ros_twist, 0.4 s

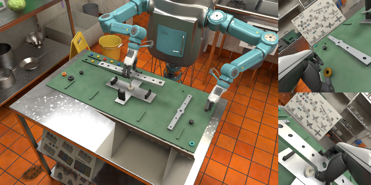R 545 -54 141, -1 0 -100, 100 0 -1, 47, tips 15 15 124, 21 76 125, 4 78 125. L 467 380 31, 0 -12 -99, -100 0 0, 29, tips 16 -16 107, 16 -77 108, 6 -44 74. Base. Camera 1410 473 978, -63 -34 -70, -49 87 1

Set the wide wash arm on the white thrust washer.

right_twist: {linear: {x: 0.004, y: 0.005, z: -0.017}, angular: {x: -0.05, y: 0.03, z: -0.11}}
right_gripper: {position: 0.032}
right_thumb: {thumb_x: 0.000, thumb_y: 0.000, thumb_z: 0.000}
right_index: {index_x: 0.000, index_y: 0.000, index_z: 0.000}
right_middle: {middle_x: 0.000, middle_y: 0.000, middle_z: 0.000}
left_twist: {linear: {x: 0.000, y: 0.000, z: 0.000}, angular: {x: 0.00, y: 0.00, z: 0.00}}
left_gripper: {position: 0.029}
left_thumb: {thumb_x: 0.000, thumb_y: 0.000, thumb_z: 0.000}
left_index: {index_x: 0.000, index_y: 0.000, index_z: 0.000}
left_middle: {middle_x: 0.000, middle_y: 0.000, middle_z: 0.000}
cmd_vel: {linear: {x: 0.000, y: 0.000}, angular: {z: 0.000}}
